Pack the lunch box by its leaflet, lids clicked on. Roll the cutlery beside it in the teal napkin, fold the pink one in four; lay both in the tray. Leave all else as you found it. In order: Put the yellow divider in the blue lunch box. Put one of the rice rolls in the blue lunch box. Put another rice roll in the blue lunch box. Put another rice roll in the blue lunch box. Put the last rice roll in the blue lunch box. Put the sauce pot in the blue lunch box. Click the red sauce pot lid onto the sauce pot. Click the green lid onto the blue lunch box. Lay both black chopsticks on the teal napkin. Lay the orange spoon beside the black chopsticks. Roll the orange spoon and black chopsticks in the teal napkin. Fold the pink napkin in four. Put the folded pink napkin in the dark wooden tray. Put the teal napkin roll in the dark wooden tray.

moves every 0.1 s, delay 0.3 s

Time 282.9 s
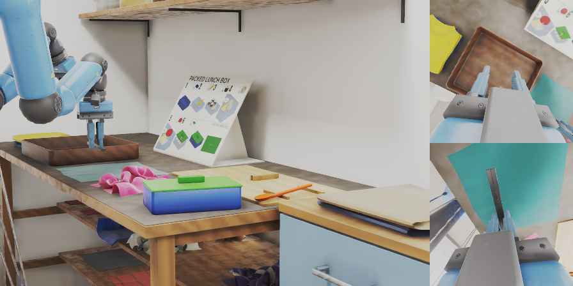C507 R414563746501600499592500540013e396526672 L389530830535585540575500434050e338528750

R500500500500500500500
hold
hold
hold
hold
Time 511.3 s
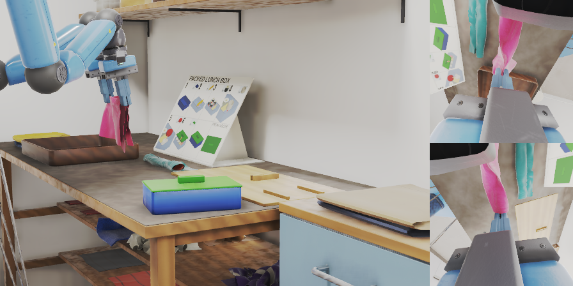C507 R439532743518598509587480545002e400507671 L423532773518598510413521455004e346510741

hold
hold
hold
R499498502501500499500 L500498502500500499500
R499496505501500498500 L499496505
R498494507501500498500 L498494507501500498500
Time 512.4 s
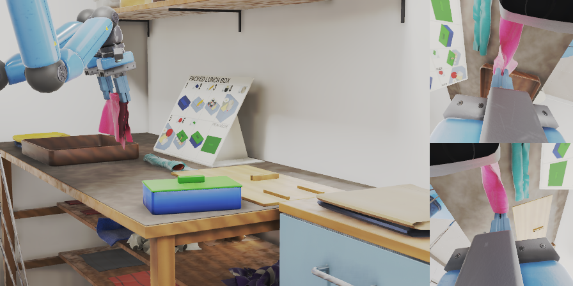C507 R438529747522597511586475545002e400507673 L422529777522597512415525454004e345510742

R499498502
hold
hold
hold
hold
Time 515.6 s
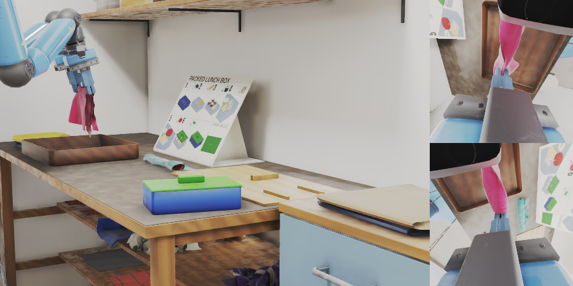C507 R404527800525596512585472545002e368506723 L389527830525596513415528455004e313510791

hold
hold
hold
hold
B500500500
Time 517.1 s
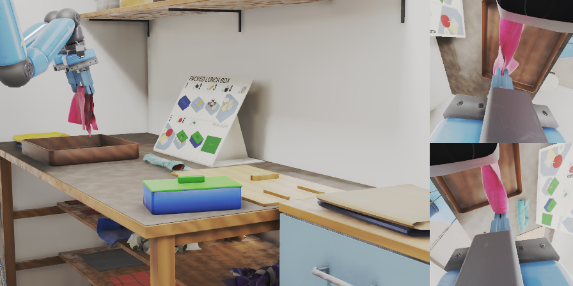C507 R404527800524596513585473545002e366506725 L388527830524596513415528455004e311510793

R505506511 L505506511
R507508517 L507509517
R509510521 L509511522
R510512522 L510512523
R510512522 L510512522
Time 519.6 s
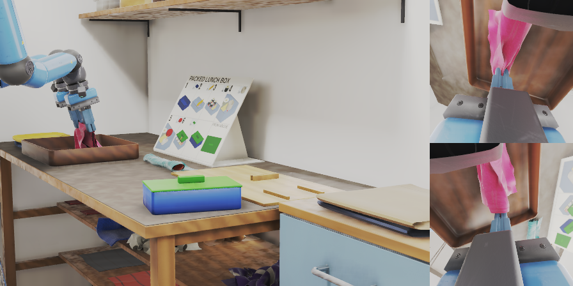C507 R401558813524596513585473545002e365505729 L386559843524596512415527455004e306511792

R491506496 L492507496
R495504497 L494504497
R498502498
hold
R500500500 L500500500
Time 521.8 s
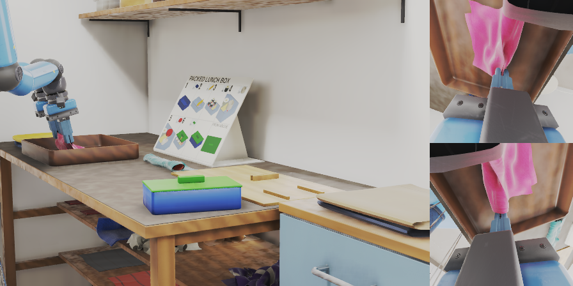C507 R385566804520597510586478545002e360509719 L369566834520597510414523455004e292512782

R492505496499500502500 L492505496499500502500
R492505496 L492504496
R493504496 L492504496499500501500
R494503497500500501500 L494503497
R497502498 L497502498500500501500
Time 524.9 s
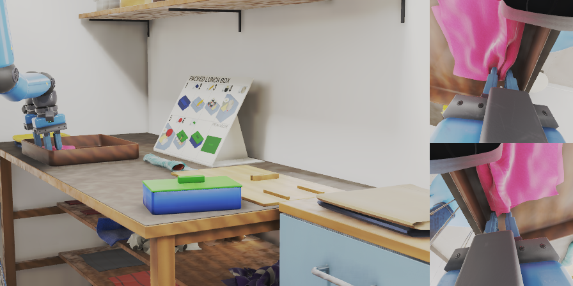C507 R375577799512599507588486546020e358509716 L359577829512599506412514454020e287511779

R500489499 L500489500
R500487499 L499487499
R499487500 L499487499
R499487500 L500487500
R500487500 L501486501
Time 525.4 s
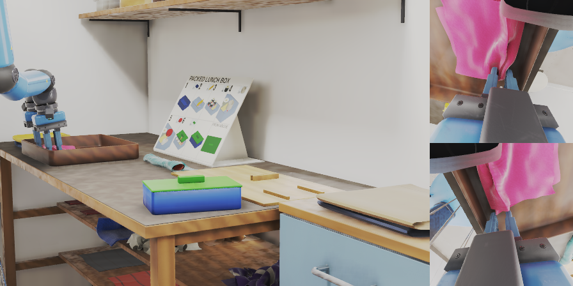C507 R375574799512599507588486546020e358509716 L359574829512599506412514454020e287511779

R502486501500500500504 L501486501500500500504
R504482502 L504482502
R506478504500500500508 L507478503500500500508
R509476505 L509476505
R511476505499500500510 L510477505
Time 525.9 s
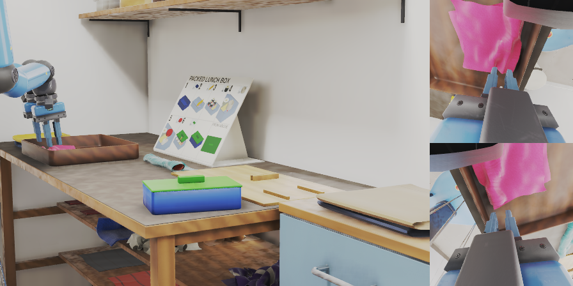C507 R375567799512599507588486546020e358510716 L359567829512599506412514454020e287511779

R509481505 L509481505
R506488503 L506487503
R503494501 L503494502
L500498500500500500503
R500499500
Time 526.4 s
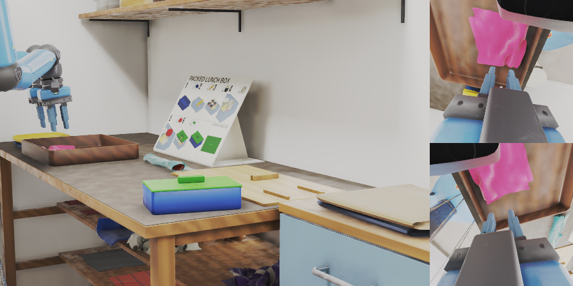C507 R380555801512599506588486546030e360508720 L364555831512599506412514454028e292512783

hold
hold
hold
hold
R497505501500500501500 L498506500499500501500
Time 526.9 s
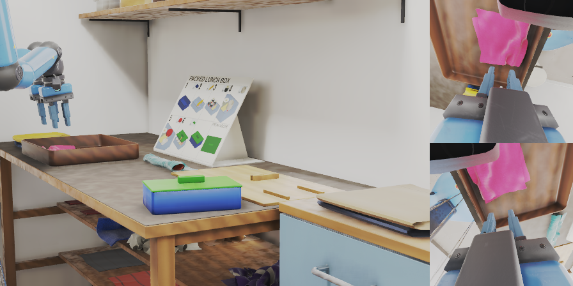C507 R380553802512599506588486546030e360508721 L364553832512599506412514454031e293512783

R495512503499500503500 L497512500498500503500
R493518504498500504500 L495517500498500504500
R491522504497500505500 L494521501498500505500
R491523504497500506500 L493524501497500506500
R492522504497500506500 L494523500497500505500
R494519503 L496519500498500503500
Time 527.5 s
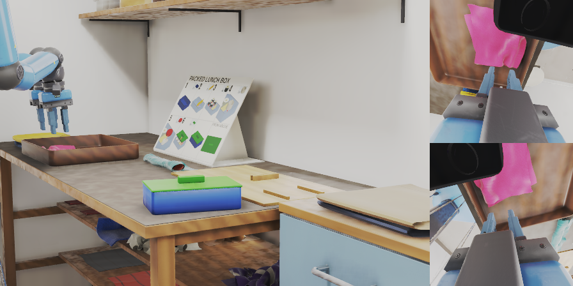C507 R378560803508600504588491546030e360508722 L363560832508600504412508454031e294512784

R496515502499500502500 L497515500499500502500
R498512501 L498512499
R499510500 L499510499
R499510499 L500509500
R500510500 L500510500
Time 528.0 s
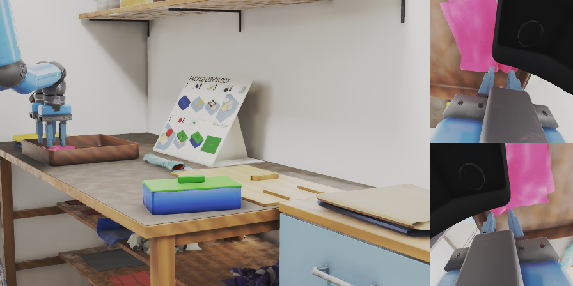C507 R375570805500600499589500546030e361506726 L360570832500600500411500454031e295512785

R500510500 L500510500
R500509500 L500509500500500500497
R500507500 L500507500500500500496
R500505500 L500505500500500500509
hold
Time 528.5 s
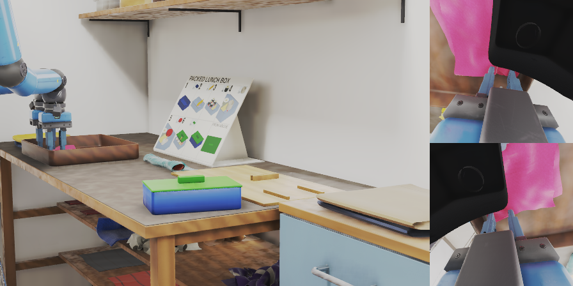C507 R375576805500600499589500547030e361506727 L360576832500600500411500454031e295512785

L500501500
hold
hold
R500500500
hold
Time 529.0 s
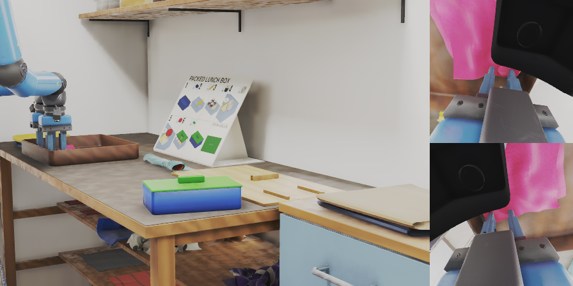C507 R375578805500600500589500547030e361506727 L360578832500600500411500454030e296512785

hold
hold
R500501500 L500501500
R500502500 L500502500
R500502500 L500503500
R500502500
L500501500
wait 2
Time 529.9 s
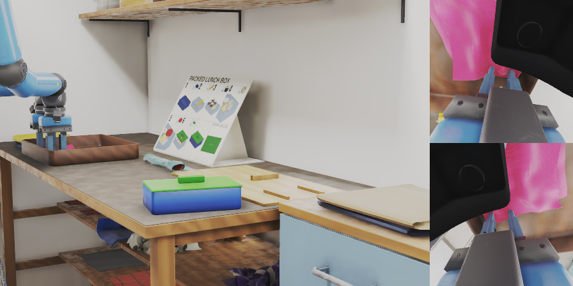C507 R375579805500600500589500547030e361506728 L360579832500600500411500454030e296512785

R500502500 L500502500
L500503500
R500502500
hold
hold
L500498500
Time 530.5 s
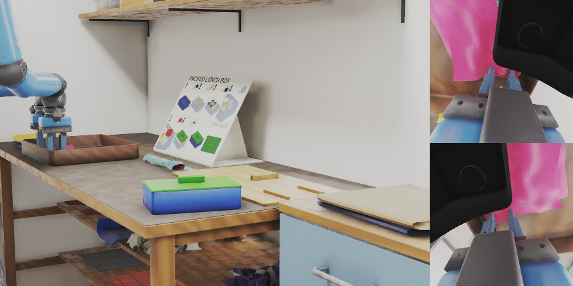C507 R375579805500600500589500547030e361506728 L360579832500600500411500454030e296512786

L499492500
L500486500
L501481501
L503481502
L506483504
L512489508
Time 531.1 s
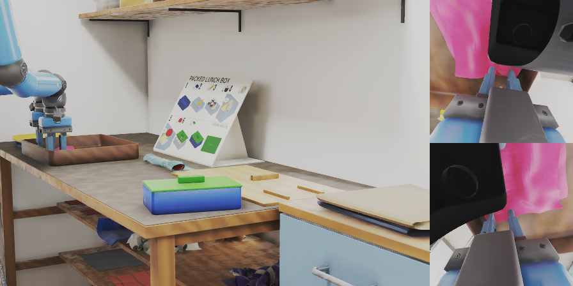C507 R375579805500600500589500547030e361506728 L360576832500600500411500454030e296512785

L517495511
L518499512
L518501512
L516504511
L513506509
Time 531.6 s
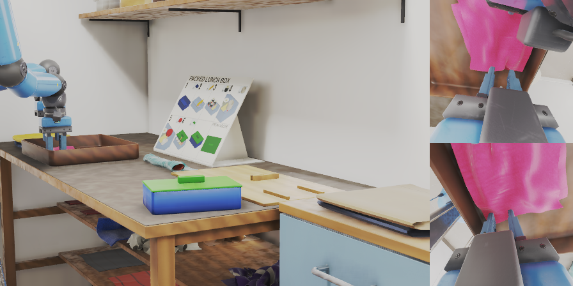C507 R375579805500600500589500546030e361506728 L365568835500600500411500454030e300512789

L508509506
L503511502
L501512501
L501512500
L501511500
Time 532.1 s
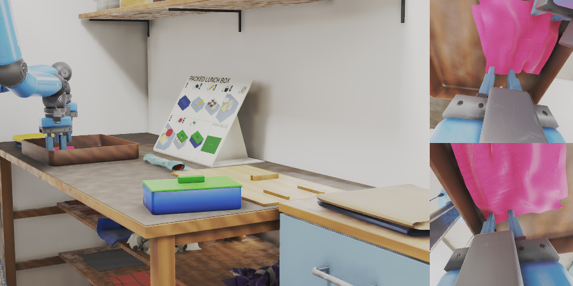C507 R375579805500600500589500547030e361506728 L373571840500600500411500454030e308511794

L500511500
L500509500
L499507500
hold
hold
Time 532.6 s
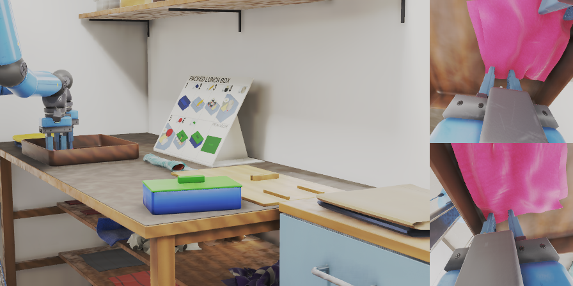C507 R375579805500600500589500547030e361506728 L373578840500600500411500454030e308511794

hold
hold
R500497500 L500496500
R500492500 L500491500
R500486500 L501485501
R500481499 L500481500
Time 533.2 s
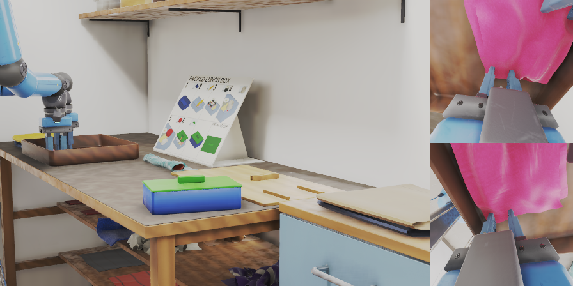C507 R375579805500600500589500547030e361506728 L373579840500600500411500454030e308511794

R502480499 L501480499
R506481500500500500510 L502480498500500500510
R512480501501500499500 L504480497501500499500
R519479502501500497518 L505480496501500498518
R523480501501500497500 L505481495501500497500
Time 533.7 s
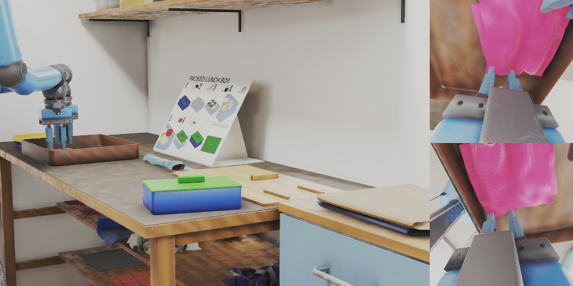C507 R375571805500600500589500547030e361506726 L373571840500600500411500454030e308511794

R524480502502500497523 L506481495501500497526
R524481501502500497500 L506481494502500497500
R523482501501500497503 L506482494502500497503
R518486501 L504486495
R512490501501500498500 L503490497500500499500
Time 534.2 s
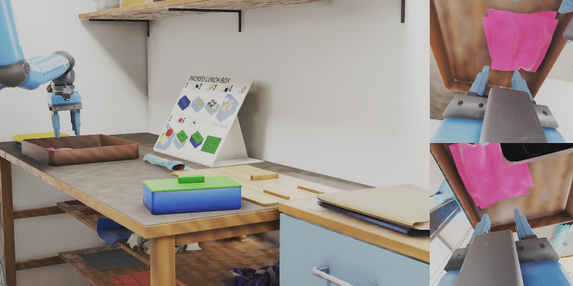C507 R385560806504600502588495546056e363506727 L376560838504600502411505454056e307511793

R506495501 L502495499
hold
R500499500
hold
R501500499 L501500499
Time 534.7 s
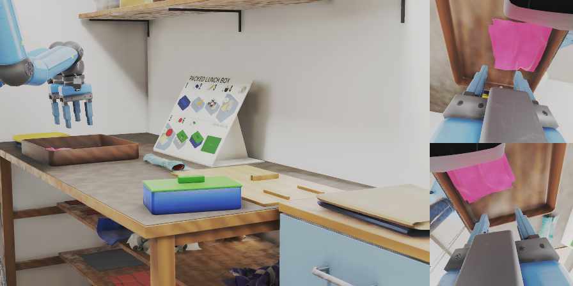C507 R394554806508600504588491546059e366505728 L378553836508600504412509454059e307511792

R508500495 L509499495
R517498490 L518498489501500499500
R527497485500500499500 L528497484
R534497482 L535497480
R537497480501500499500 L538497478500500499500
R537497480501500499500 L538496477500500498500
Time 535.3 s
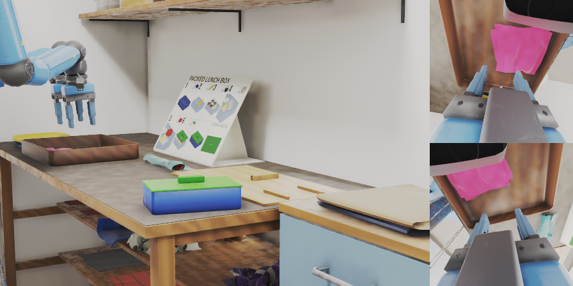C507 R397553804508600504588491546059e367506727 L382553834508600504412509454059e309511793

R536497480 L537496478
R536496480500500498500 L537496478501500499500
R536496481 L538496478501500498500
R536497481501500498500 L538496478
R537497480 L537496478500500499500
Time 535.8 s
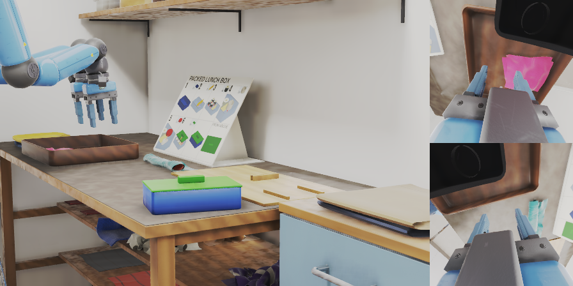C507 R417551793509599505588489546059e371506722 L402552822510599505412511454059e322508794

R536497479 L537496478500500498500
R536496480500500498500 L537497478501500498500
R536496480 L538497478
R536496481 L538496478500500499500
R536497481501500499500 L537496478500500498500
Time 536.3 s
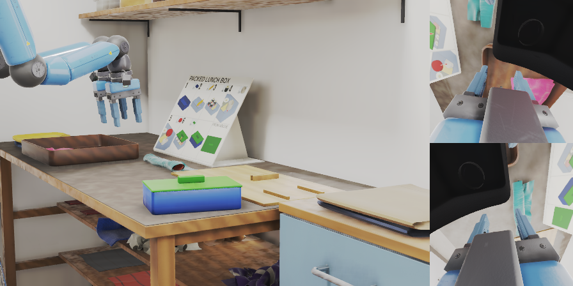C507 R437550782512599506588487546059e378506720 L423550809512599506412514454059e338502793

R537496480501500498500 L537496478
R535496481 L536496478501500498500
R527497485 L528496483
R518498489500500499500 L518497489
R509498495 L509498495
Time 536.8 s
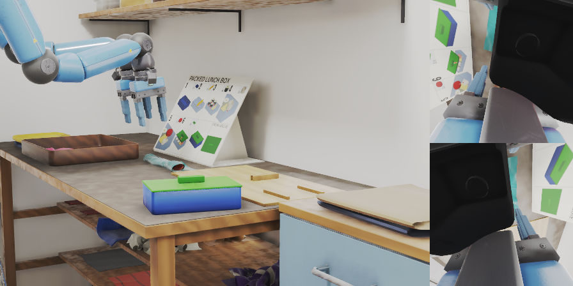C507 R458548771514599508587484546059e386503719 L444548797514599507413516454059e356490789

hold
hold
L499500500
hold
hold
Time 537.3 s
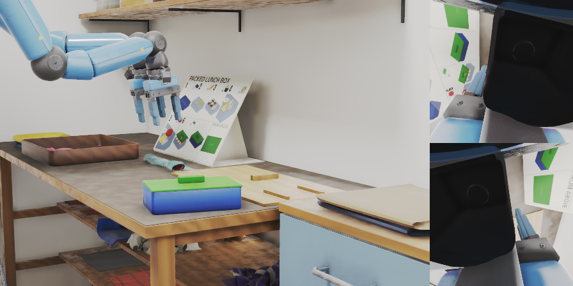C507 R467547766515599508587483546059e391501719 L453547791515598508413517454059e365481786

L501500499
hold
hold
hold
R500502500 L499502500
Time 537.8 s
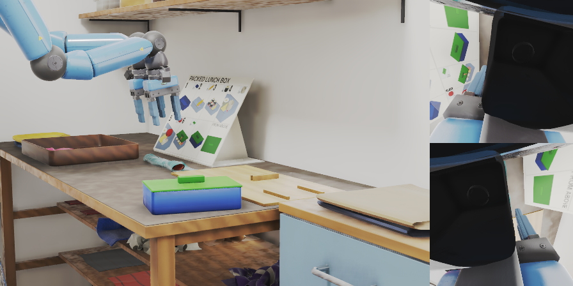C507 R466547766515599508587483546059e391501719 L453547791515598508413517454059e365481786

R500507500e500508499 L499507500e499508500
R500515500e500517499 L500515500e500517500
R500521500e499522499 L500522500e500521500
R500526500e499522499 L501526500e501520500
R500525500e499521499 L500524500e501520500
R500522500e499521499 L500521500e500520500
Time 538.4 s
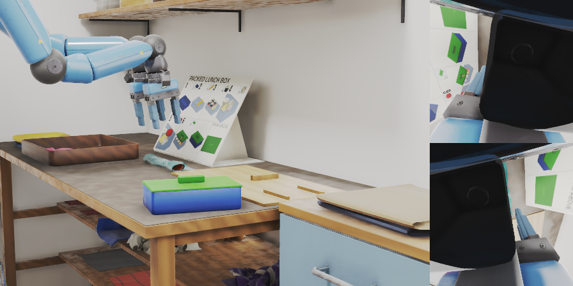C507 R466551766515599508587483546059e391505719 L453551791515598508413517454059e365485786

R500519500e500520500 L499520500e500520500
R499519500e499520499 L500519500e500520500
R500518500e499520500 L500519500e500520500
R500518500e500520500 L500518500e499521500
R500513500e500520500 L500514500e499522500
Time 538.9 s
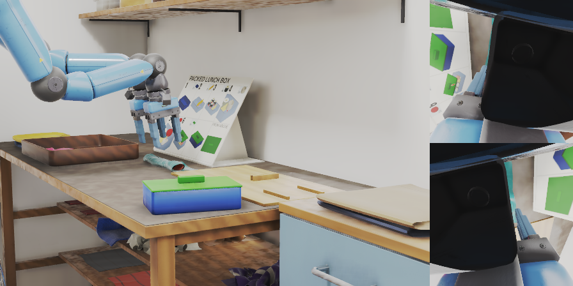C507 R467564766515599508587483546059e391517719 L453564791515598508413517454059e365496786

R500506500e500513500 Le499514500
R500501500
L499499500
hold
hold
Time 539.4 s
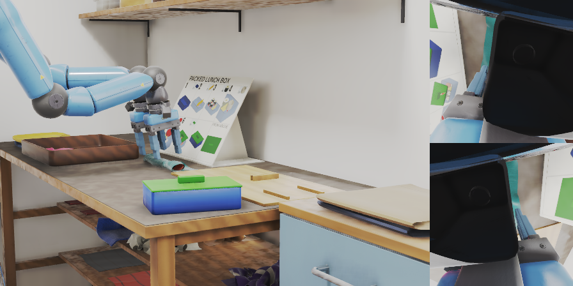C507 R467572766515599508587483546059e391527719 L453572791515598508413517454059e365506786

R500503499 L500503499
R500505499499500502500 L500505499499500501500
R500507498499500503500 L500506499
R501508498499500503500 L501507499499500501500
R501509498498500503500 L500509499
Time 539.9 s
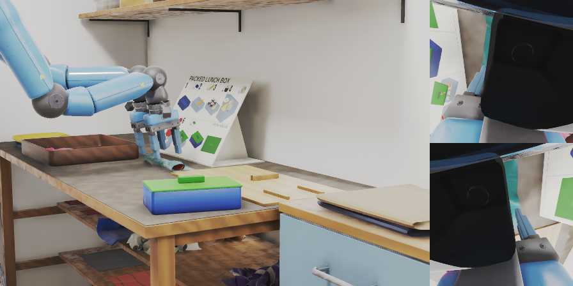C507 R467572766515599508587483546059e391527719 L453573791515598508413517454059e365506786

R501508498498500503500 L500508499500500502500
R500508498498500504500 L500508498499500502500
R500508498498500504500 L501508498
R501507499 L500507499499500501500
R500505499499500501500 L500504499
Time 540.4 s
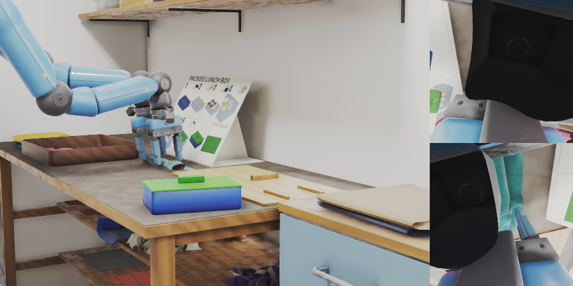C507 R467577765509599505588490547059e394525720 L453577791513599507412514454059e367503786

hold
hold
L499500500
R500500500
R500500500500500500495 L500500500500500500495
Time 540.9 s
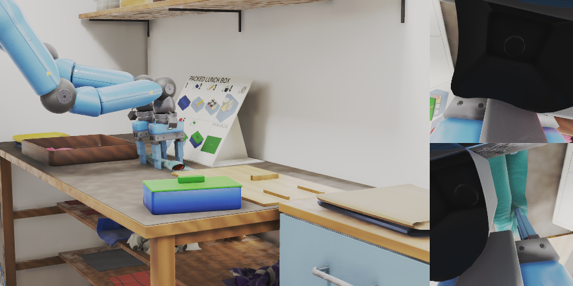C507 R467580764505600502588495547059e396524721 L454580790511599505412512454059e370499786

R500500500 L500500500
R500501500 L500501500
hold
L501501500500500500495
R500500500500500500495
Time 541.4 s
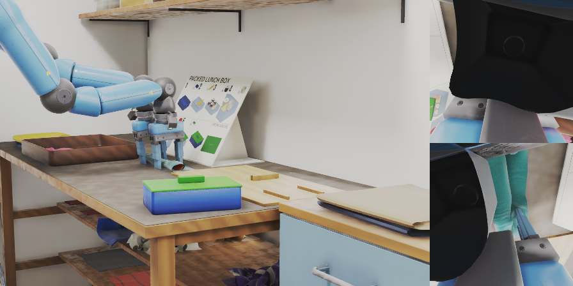C507 R467580764505600502588494547059e396524721 L454580790511599505412512454059e370499786

L500501500500500500495
R500500500500500500495
hold
R500499500500500500495 L500500500500500499495
hold
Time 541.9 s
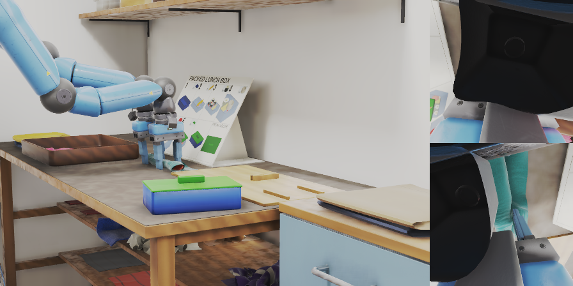C507 R467581764505600502588494547049e396524721 L454580790510599505412512454045e371498786

R500500500500500500495 L500500500500500500495
hold
L500500500
hold
R499500500500500500495 L500500500500500500495
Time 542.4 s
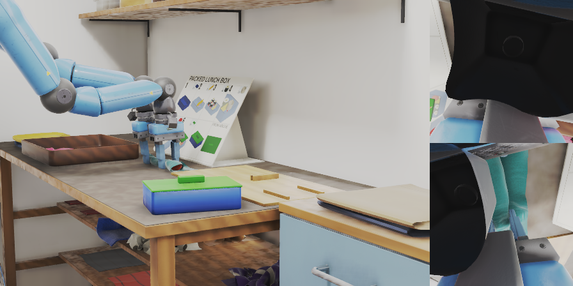C507 R467580764505600502588494547035e396523721 L454580790511599505412512454035e371499786

hold
L500500500
hold
hold
hold
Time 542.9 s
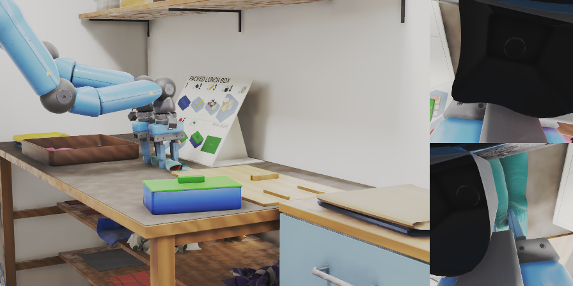C507 R467581764505600502588494547030e396524721 L454580790511599505412512454030e371498786

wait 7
R500500500500500500495 L499501500500500500495
R500501500
hold
L500501500500500500495
R500501500500500501495
L501501501500500500497
R500501500500500500497
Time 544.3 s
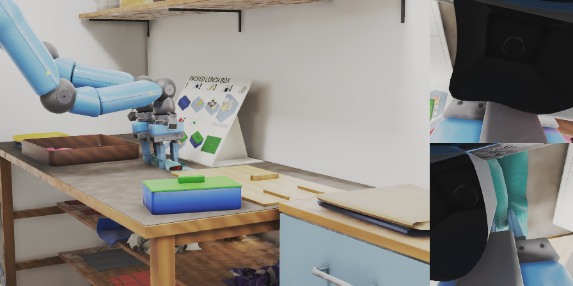C507 R467581764505600502588494547025e396524721 L453581790511599505412512454025e371498786

hold
L500501500
R500501500500500500495 L500501500500500499495
hold
hold
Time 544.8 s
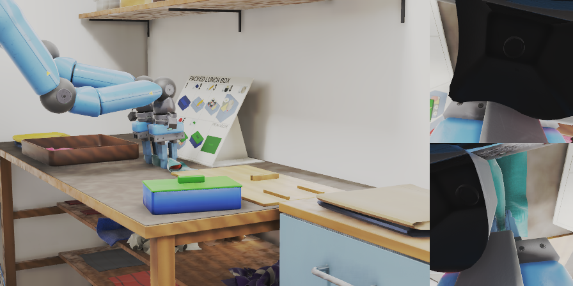C507 R467581764505600503588494547019e396523721 L453581790510599505412512454020e371497786

hold
R500500500500500500495 L500501501500500500495
hold
L500501500500500500496
hold
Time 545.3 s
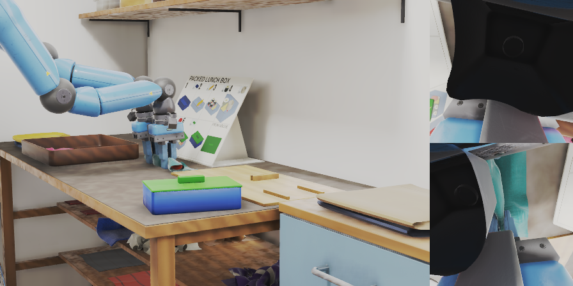C507 R467581764505600503588494547015e396524721 L453581790511599505412512454016e371499786

hold
hold
hold
hold
hold
hold
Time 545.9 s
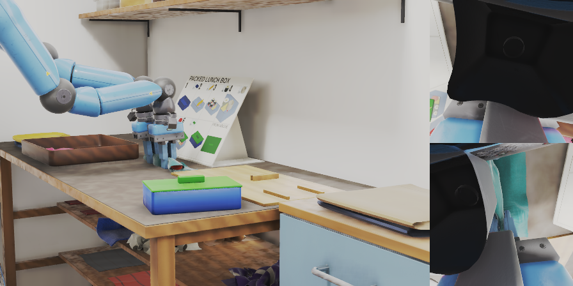C507 R467581764505600503588494547015e396524721 L453581790511599505412512454012e371499786

R500499500 L500500501
R500498500 L500498501
R500496500 L500496500
R500494500 L500494500
R500493500 L500493500501500500497
R500493500 L500493500501500500497
R500493500 L500494500500500500500
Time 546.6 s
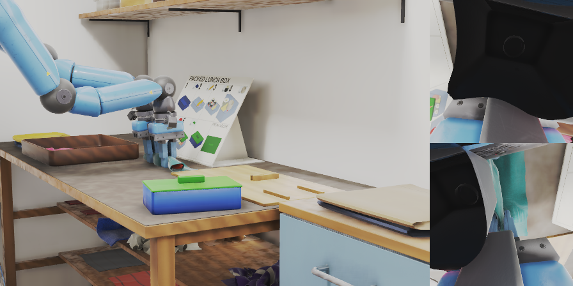C507 R467580765505600503588494547015e396524721 L453580790511599505412512454012e370500786

R500493500 L499494500
R500494500 L500493500
R500493500 L499493500
R500490500 L499490501500500499500
R499487501501500498500 L499487501501500498500
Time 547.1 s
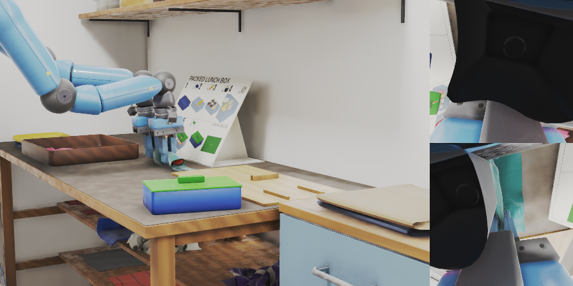C507 R467576765505600503588494547015e396524721 L454576790511599506412512454011e369501786

R499485502501500497500 L499485501502500498500
R499484502501500497500 L499484502502500497500
R499483502502500497500 L499483502502500497500
R499484502502500497500 L499484502502500497500
R499484502502500497500 L499484502502500497500
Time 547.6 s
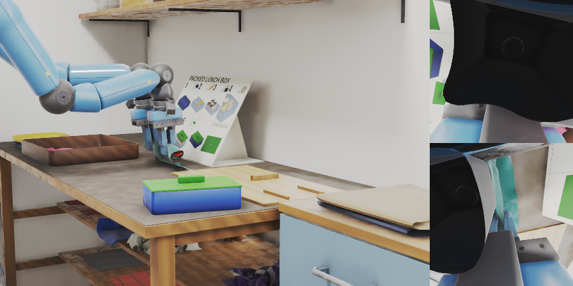C507 R467570765508600504588491547015e395524721 L453569791514599507413516454011e366505786

R499483502502500497500 L499484502501501497500
R499483502502500497500 L499483502501501497500
R499485502501500498500 L498485502502500498500
R499488501501500498500 L499488501502500498500
R500491501 L500491501
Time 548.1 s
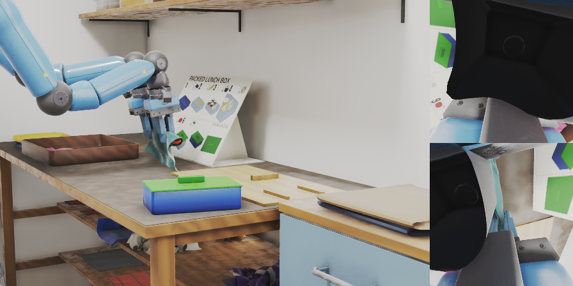C507 R466559766515599508587483546015e393525720 L453559792521597510414523455011e361510786

hold
hold
hold
R499499500
R499499500500500499500
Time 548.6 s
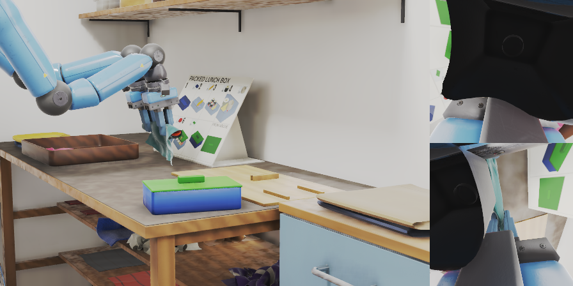C507 R466556767516598509587481546015e393525720 L453556792522597512414525455011e360511786

hold
hold
R498496505 L498496505501500499497
R496492510501500499500 L495491510501500498500
R493487516501500498500 L492488516501500498500
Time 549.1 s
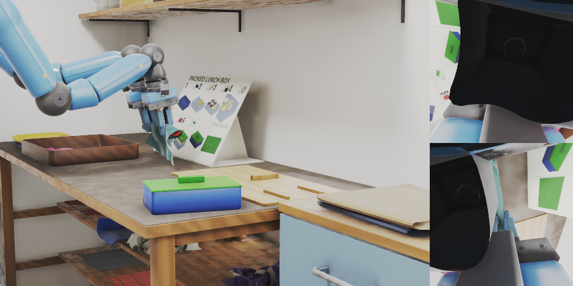C507 R466556767517598509587481546015e393525720 L453556792522597512414525455011e360511786

R490485520501500498500 L490486520501500498500
R490485522501500498500 L490485522501500498500
R490486523501500498505 L489488523501500498500
R489489525501500499500 L488491525
R487493527 L487494527
